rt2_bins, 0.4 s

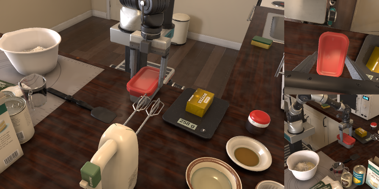R 417 265 65, 5 1 -100, -1 100 1, 97. Camera 1101 555 557, -73 -32 -60, -44 90 5

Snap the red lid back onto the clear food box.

0 128 128 122 128 128 128 79
